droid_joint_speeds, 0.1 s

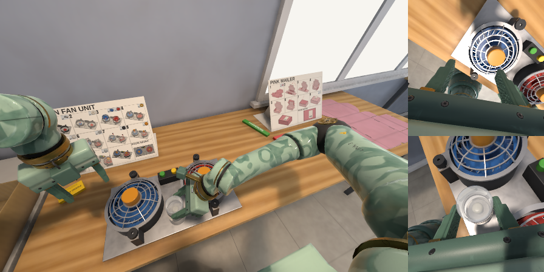R joints 77 42 -104 127 55 -44 37, 357 -11 905, 18 66 -73, 97 -26 0, 55. L joints 122 44 -115 118 130 -90 -61, 417 188 1041, 0 0 -100, 40 -91 0, 70. Torso joints 342. Base. Camera 143 -28 1385, 70 -25 -67, -34 -94 0

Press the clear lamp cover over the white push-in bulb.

[-0.15, -0.03, 0.00, -0.10, -0.14, 0.06, -0.05, 0.59, 0.00, 0.00, 0.00, 0.00, 0.00, 0.00, 0.00, 0.36, 0.000, 0.000, 0.000, 0.00]
